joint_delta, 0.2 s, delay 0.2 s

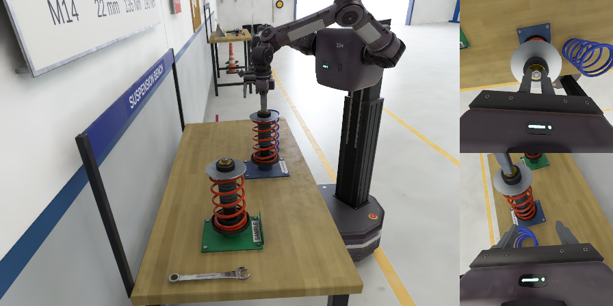R joints 126 78 -123 132 -43 2 -83, 472 -160 299, 47 52 -71, 74 -67 0, 80. L joints 130 0 -132 78 -57 47 -56, 544 16 302, -1 0 -100, -69 -72 0, 18. Torso joints 695. Base. Camera 1259 1022 730, -42 -78 -46, -86 50 -7

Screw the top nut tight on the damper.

L504505498508515495022482 B500500500
